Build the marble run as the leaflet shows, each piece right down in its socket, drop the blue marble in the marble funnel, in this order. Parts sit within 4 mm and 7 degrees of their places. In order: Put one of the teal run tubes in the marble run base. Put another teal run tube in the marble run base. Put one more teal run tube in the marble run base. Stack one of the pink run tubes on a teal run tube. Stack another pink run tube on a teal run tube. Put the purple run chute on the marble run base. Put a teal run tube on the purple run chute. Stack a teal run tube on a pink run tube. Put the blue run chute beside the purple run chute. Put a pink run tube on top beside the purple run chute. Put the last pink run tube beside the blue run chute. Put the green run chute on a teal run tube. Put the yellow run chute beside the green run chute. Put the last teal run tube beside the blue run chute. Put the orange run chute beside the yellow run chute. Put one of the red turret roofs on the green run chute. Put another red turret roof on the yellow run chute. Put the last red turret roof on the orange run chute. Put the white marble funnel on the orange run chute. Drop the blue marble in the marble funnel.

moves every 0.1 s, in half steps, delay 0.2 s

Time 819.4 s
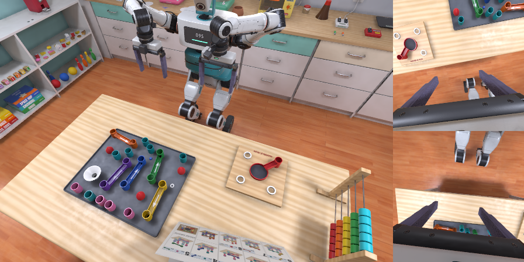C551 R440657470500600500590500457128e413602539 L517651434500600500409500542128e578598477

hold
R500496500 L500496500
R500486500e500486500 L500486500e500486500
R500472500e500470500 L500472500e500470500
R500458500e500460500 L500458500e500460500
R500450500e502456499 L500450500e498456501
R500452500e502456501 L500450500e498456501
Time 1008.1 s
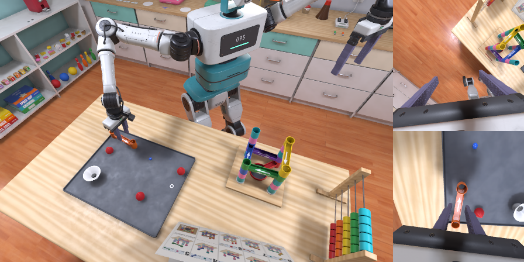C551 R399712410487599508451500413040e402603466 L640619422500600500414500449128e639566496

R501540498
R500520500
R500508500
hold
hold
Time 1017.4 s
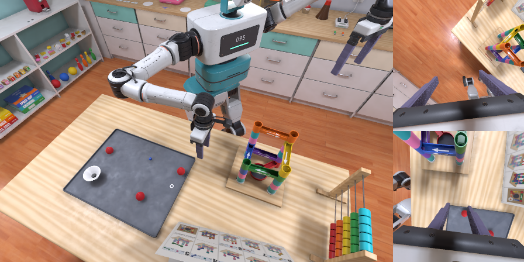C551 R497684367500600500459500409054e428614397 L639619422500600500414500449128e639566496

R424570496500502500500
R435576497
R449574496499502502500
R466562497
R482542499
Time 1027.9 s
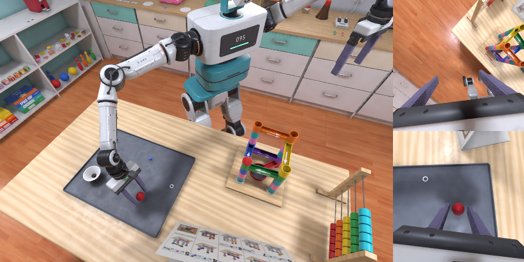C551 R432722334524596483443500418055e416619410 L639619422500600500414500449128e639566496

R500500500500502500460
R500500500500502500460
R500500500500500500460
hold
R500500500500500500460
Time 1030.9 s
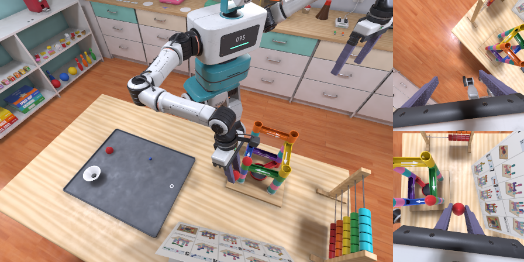C551 R536668335523596485446500416037e455611382 L639619422500600500414500449128e639566496

R605472518499498498500e585486486
R604476520499498498500e585486492
R597480518499498498500
R588484514499498498500
R562490509
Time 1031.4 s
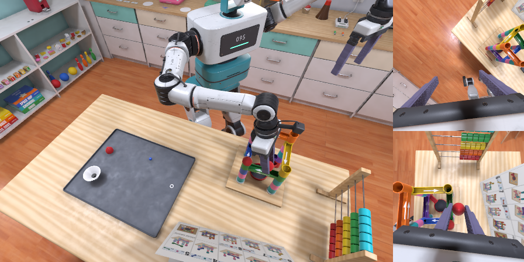C551 R564661340524596485448500415037e479606379 L639619422500600500414500449128e639566496

R526496505
R504500501
hold
hold
R515508498
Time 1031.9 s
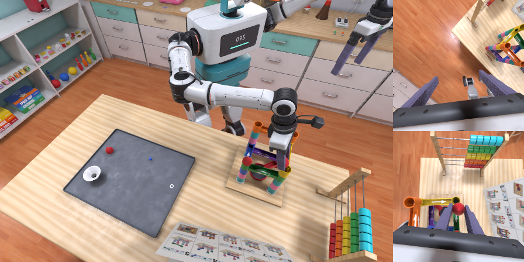C551 R572660341525596485448500415037e486605380 L639618422500600500414500449128e639566496

R530514498
R532522498
R524524496
R513524497
R502520499
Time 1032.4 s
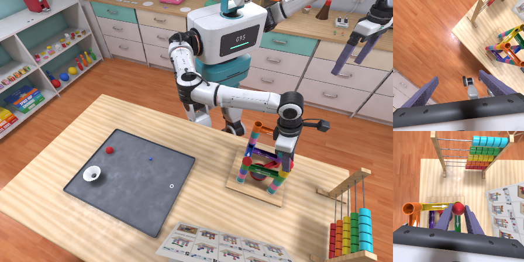C551 R578664340525596485448500415037e492607380 L640619422500600500414500449128e639566496

R500516500
R500514500
R499514502
R499512502
R500506500
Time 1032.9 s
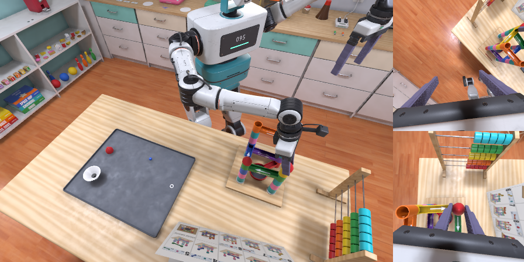C551 R578669340525596485448500415037e492610380 L639619422500600500414500449128e639566496

hold
hold
R500504500500500500515
hold
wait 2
R500486500
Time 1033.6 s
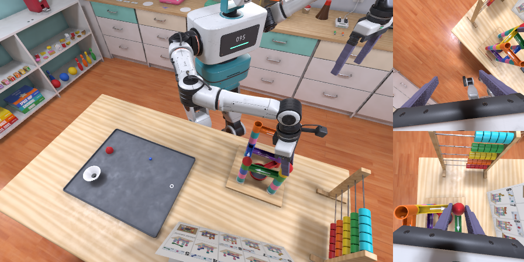C551 R578669340525596485448500415052e492610380 L639619422500600500414500449128e639566496

R500460500
R484440504
R455434515501500502500
R425444525503500505500
R406466532
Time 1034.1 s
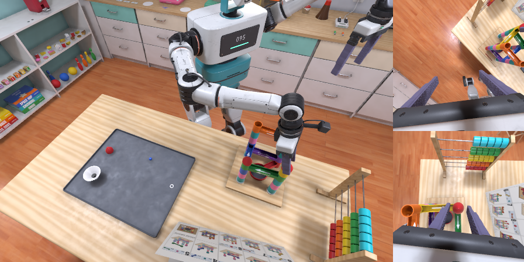C551 R577662341525595485448500415052e491607380 L640619422500600500414500449128e639566496

R397488536503502503503
R392504539503502505500
R394516539505500505500
R394526538
R396536538505502504500
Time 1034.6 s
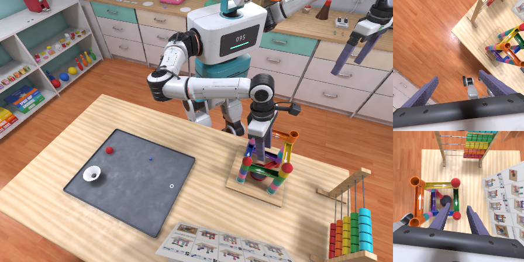C551 R550655350522596485447499415052e461605381 L639619422500600500414500449128e639566496

R398542539505502505500
R401544537
R401546535505500505500
R400546533505500505500
R402546533503500505500
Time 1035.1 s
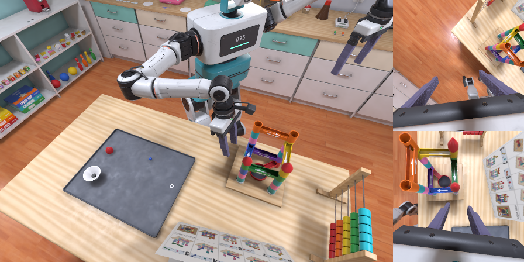C551 R525663359520597487447500415055e440609389 L639619422500600500414500449128e639566496

R402546531503502505500
R400546531503502505500
R400546531505502505500
R401544529
R399542526503500505500
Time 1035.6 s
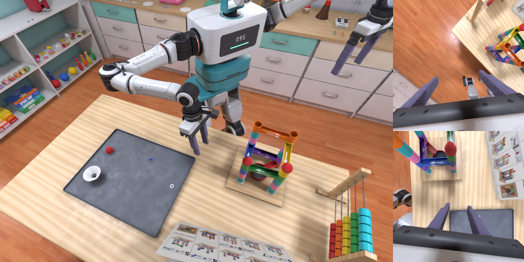C551 R495677369515598490446500416055e415614411 L639619422500600500414500449128e639566496

R398540526503500505500e456506585 Le499500502
R398538526503502505500
R400536525503502505500
R396534525
R394532525503500505500
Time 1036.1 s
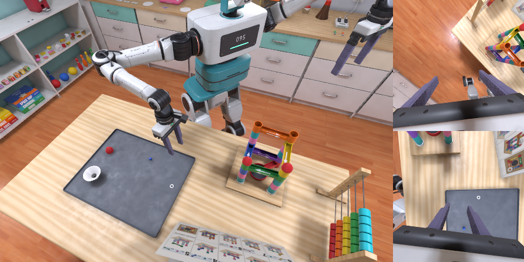C551 R467688376512599492445500417055e404614435 L639619422500600500414500449128e639566496

R394530525503502505500e490494568
R394528523503502505500e493498562
R393524520503502505500e495500557
R392524522503502505500
R392522522503500505500
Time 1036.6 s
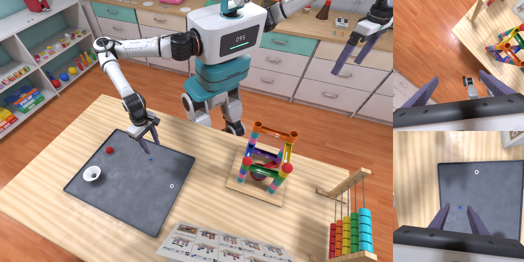C551 R441696382508600494444500417055e401613451 L639619422500600500414500449128e639566496

R390520524503500505500
R390518522503502505500e501502525
R390518522502502507500e502504517
R392518522502500507500e501506513
R392518524503500505500e500506506
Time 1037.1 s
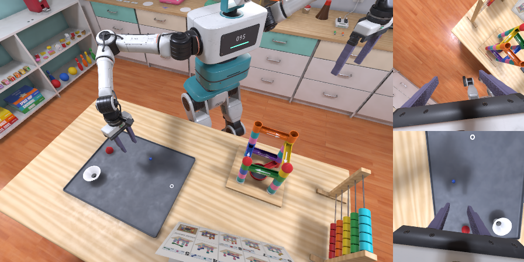C551 R408703389504600497443500418055e401612463 L640619422500600500414500449128e639566496

R401520521503502505500e499510498
R419522517503502505500
R447516511
R478506506
R496500501
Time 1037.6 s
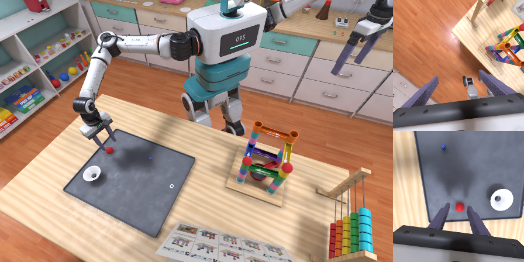C551 R382708395501600500442501418055e401614463 L639618422500600500414500449128e639566496

hold
hold
R501522498
R499544498
R499562498
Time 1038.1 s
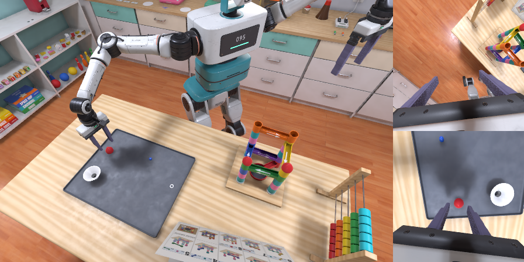C551 R381709395500600500442500418055e401615462 L639619422500600500414500449128e639566496

R501566498e500524477
R502546501e501522490
R500522500
hold
hold
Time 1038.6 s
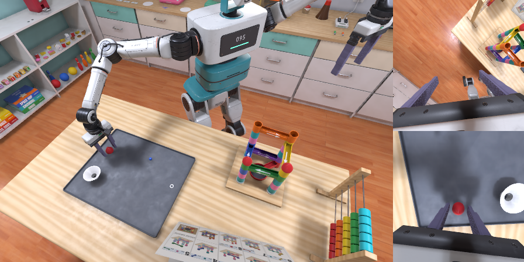C551 R380723395500600500442500418055e401619458 L639619422500600500414500449128e639566496

R500500500499500502460
R499500502499500502460
R499500502500500500460
R500500500501500498460
R502500499500500500490
